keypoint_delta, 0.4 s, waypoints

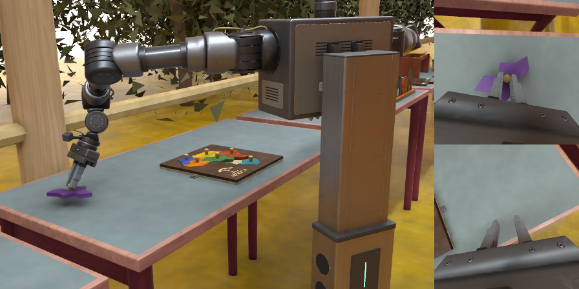R 405 421 1988, -32 85 42, 78 -1 62, 32. L -466 492 1396, -38 86 -33, -66 0 75, 16. Base. Camera 558, -1 26 97, 100 2 0

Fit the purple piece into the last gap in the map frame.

R501500500 L517460567501500507475499525 B500500499
